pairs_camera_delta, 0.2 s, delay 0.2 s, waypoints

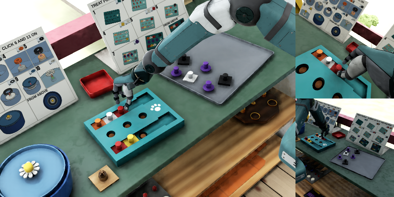R -89 18 1312, -10 85 53, -69 -44 57, 17, tips 15 25 125, 16 69 126, 6 44 74. Camera 1785, -9 -72 -68

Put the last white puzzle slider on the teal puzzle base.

position x=+67 y=-43 z=+22 rotation rx=-0.5 ry=+5.2 rz=+7.1 grip=+3 thumb thumb_x=+0 thumb_y=-2 thumb_z=+0 index index_x=-1 index_y=+2 index_z=+0 middle middle_x=+1 middle_y=+0 middle_z=+0
